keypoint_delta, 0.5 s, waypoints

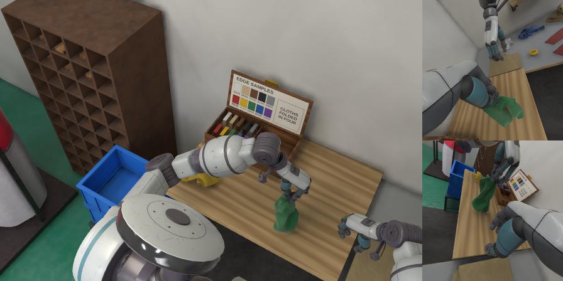R 478 1326 653, 0 100 1, -50 -1 87, 42, tips 21 27 154, 30 90 155, 6 89 154. L 284 1274 802, 0 100 0, -98 0 20, 0, tips 19 -47 154, 31 -61 155, 6 -63 154. Base. Camera 1524, 0 77 64, 100 1 0

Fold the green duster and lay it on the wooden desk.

R500500500502500496498500504t500500500i500500500m500500500 L470422552501500498502500502t507463484i497522490m501509495 B500500500
